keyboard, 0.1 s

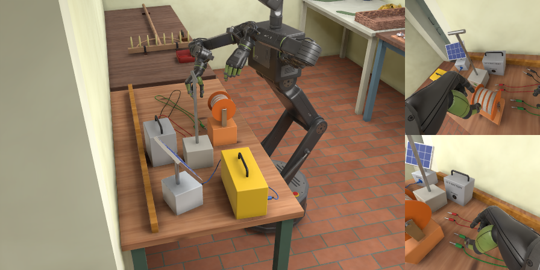R -56 904 1825, 23 88 -41, -87 0 -49, 14, tips 15 26 124, 15 67 125, 6 43 74, -10 40 66, -22 39 60. L 95 742 1688, -23 96 13, 50 0 87, 16, tips 16 -25 125, 15 -69 125, 6 -44 75, -10 -40 66, -21 -39 60. Base. Camera 1891, -2 53 85, 100 3 0

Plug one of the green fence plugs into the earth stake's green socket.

R> f21 x1 thumb -1 -1 0
